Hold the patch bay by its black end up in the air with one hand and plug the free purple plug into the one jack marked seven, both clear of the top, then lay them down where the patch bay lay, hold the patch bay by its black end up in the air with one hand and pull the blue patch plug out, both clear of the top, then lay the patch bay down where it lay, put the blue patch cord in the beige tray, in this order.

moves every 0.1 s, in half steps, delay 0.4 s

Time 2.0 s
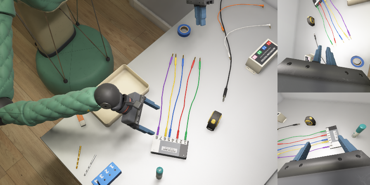C562 R510789369575564485480501402092e352803391 L554771466510578438450558564015e536821584

R537532466e536438482 L482518487516530482500e525460506
R520516479e527460491 L478518486515532483500
R505506491e518486497 L478518486517532484500
L481518486517530484500
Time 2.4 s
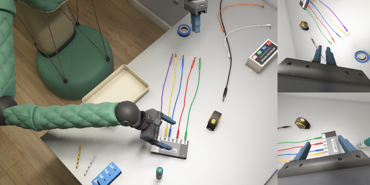C562 R525803359575565486482500402092e359791386 L550776462510583446473555579015e540815585

L482518487516530486500e510474487
L481518489516532486500e522452502
L480518490516534486500e523450497
L482518491514532488500e511470486
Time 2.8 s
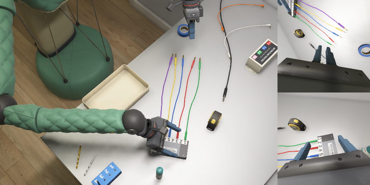C562 R529807355575565486482500402092e362781383 L545780458509588454499546589015e544808584

L482520491514532488500
L483518490516532489500e510466483
L482518491515532490500e518450490
L484516492515534490500e512458484
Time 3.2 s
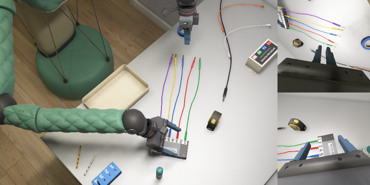C562 R529807355575565486482500402092e362781383 L542785455509592462524535591015e548799584

L483518494516534493500e503478476
L481518493516534493500e499484471
L484518495516534493500e507464481
L484518495516534493500e510454483
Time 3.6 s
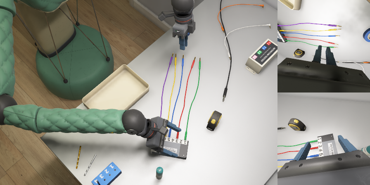C562 R529807355575565486482500402092e362781383 L538790452509595471547522585015e551791582

L486516496515534495500e505468480
L483518497515536495500
L486516496514534497500e498484473
L486516496515534498500e503462476
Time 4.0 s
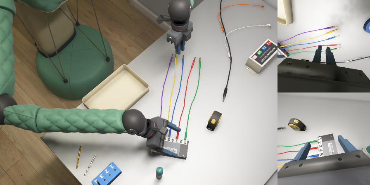C562 R529807355575565486482500402092e362781383 L535794451508598480568509573015e552785578

L487518499515536498500e503462476
L487516502514534499500e498478476
L487518502514534499500e495488474
L487516502513534501500e499464474
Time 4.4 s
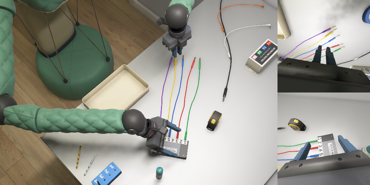C562 R529807355575565486482500402092e362781383 L531799449507599491586499551015e553776574

L489518503515536502500e500464477
L491516504515536502500
L488518504514534504500e493490473
L490516505514534504500e497468475
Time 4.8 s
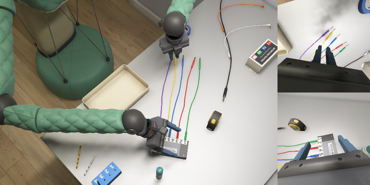C562 R529807355575565486482500402092e362781383 L529804449506600500596494526015e554769570

L491516506514534504500e495472474
L491514506514532504500e492490471
L493516508514532504500e492490471
L495512504511528505500e493478473
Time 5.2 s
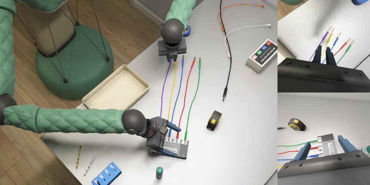C562 R529807355575565486482500402092e362781383 L527808449505600508600495504015e554765567

L496506502508520502500e495474478
L495502504504512500500
hold
L500500504
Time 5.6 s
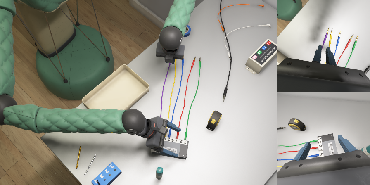C562 R529807355575565486482500402092e362781383 L525812450505598518597499477015e553758563

hold
hold
hold
hold
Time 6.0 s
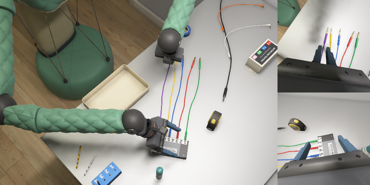C562 R529807355575565486482500402092e362781383 L525813450506598520596500472015e553756562

R500492504 L498494503
R499492506
L500496504
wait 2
R511508497 L501514503499500502497
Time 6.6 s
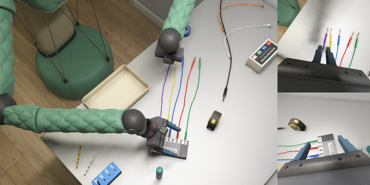C562 R529806355575565486482500402092e362781383 L525812450506598520596500472015e553756562

R522520495e536508506 L501532503e495518490
R530530493500502500500e541502506 L502538504
R527528491e540492503 L502526501
R518524494e533494504 L499520502
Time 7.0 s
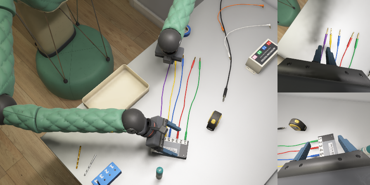C562 R529806355575565486482500402092e362781383 L525813450506598520596500472015e553756562

R510518499498500499500e526500504 L498516503
R503516502 L498508503
R501516503
R501510503
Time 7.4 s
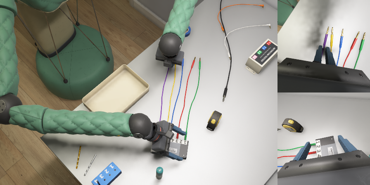C562 R534813353575565485481500402092e367780383 L526820450505598520596500472012e553758562

hold
hold
R498496503500500500460 L501498503500500500488
R498496503500500500460
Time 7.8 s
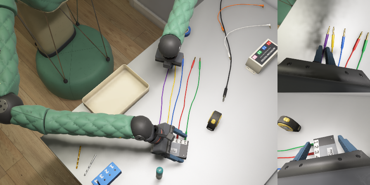C562 R535817353575564485481500402092e369780383 L525822450506598520596500472012e553760562

R500496504500500500460
R500496504500500500460 L499498502
R501496503500500500490
R501496503500500500490
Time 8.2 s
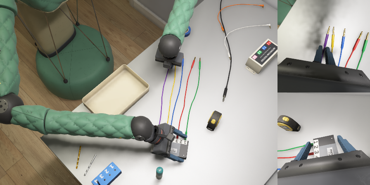C562 R535817353575564485481500402077e369780383 L525822450505598520596500472007e553760562

R501496503500500500490
hold
R498496503
hold
hold
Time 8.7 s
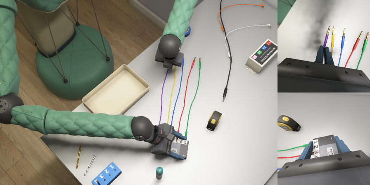C562 R536817353575564485481500402070e369780383 L525822450506598520596500472006e553760562

hold
L501498503500500500510
L501498503500500500504
L499498502
L498498499
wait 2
L499498502500500500490
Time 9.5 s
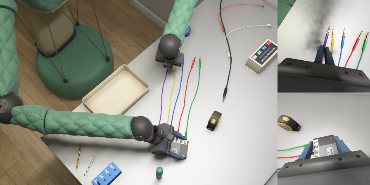C562 R535817353576564485481500402070e369780383 L525822450506598520596500472016e553759562

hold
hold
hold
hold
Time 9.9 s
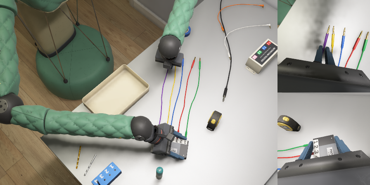C562 R535817353576564485481500402070e369780383 L525822450506598520596500472010e553760562

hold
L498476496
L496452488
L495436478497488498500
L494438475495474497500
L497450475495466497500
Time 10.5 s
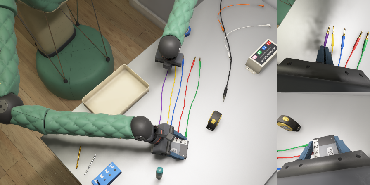C562 R535817353576564485481500402070e368780383 L525822450506598520596500472004e553759562

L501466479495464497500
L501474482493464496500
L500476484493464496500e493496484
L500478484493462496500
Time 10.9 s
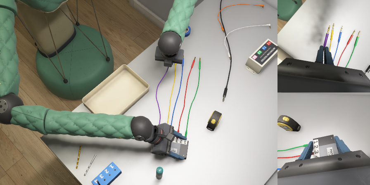C562 R535817353576564485481500402070e368780383 L524810445505598519599498484005e552755558

L501476482493462496500
L501478482493462496500
L501478482492464498500
L500480484492464498500
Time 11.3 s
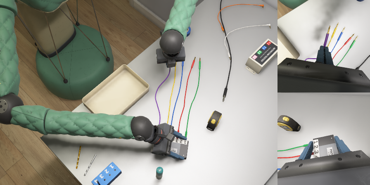C562 R535817353576564485481500402070e368780383 L525805441503599516599495511004e551754556

L500482484494462499500
L500482484495462497500e490500478
L503482483495462497500e490500478
L501482482494462499500e491502480
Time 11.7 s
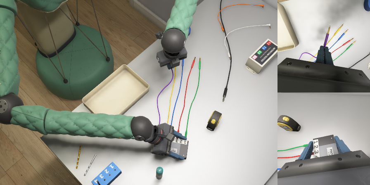C562 R535817353576564485481500402070e368780383 L525801436501599511592494538004e550753554

L500484484495464501500e491508480
L500484484495464501500e490506478
L501486482496462500500e489506479
L501484482494462499500e490502478
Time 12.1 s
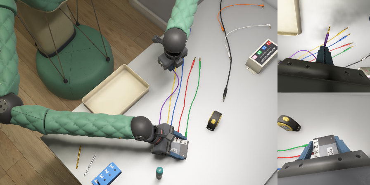C562 R535817353576564485481500402070e368780383 L525798432501600508578495562004e549752552

L500484484494462499500
L502486485495462501500
L501484482495462501500
L500490484496464502500
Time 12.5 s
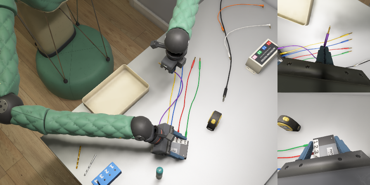C562 R535817353576564485481500402070e369780383 L526795427499600504556498583004e548751550

L500490484496462502500
L500490484496462502500
L501490482496462502500
L501490482496464502500e488506481
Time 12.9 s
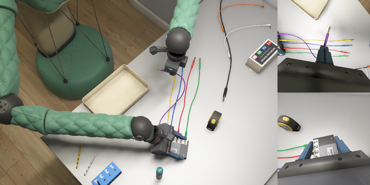C562 R535817353576564485481500402070e368780383 L526793424498600500534501594004e548751549

R500492504 L500492484496462502500e489500479
R500478504 L500492484495462504500
R500460507 L500492484495462504500
R501446510500504500500 L503490483495462504500
